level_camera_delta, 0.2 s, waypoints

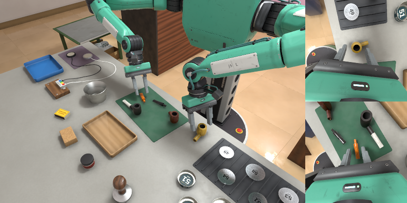R -67 609 744, 16 84 -52, -96 1 -28, 33. L 158 598 533, 14 94 -31, -93 1 -38, 60. Camera 644, -2 67 74, 100 3 0

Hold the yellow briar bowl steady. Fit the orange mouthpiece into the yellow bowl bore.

R502509494499499501500 L501514495499499499500
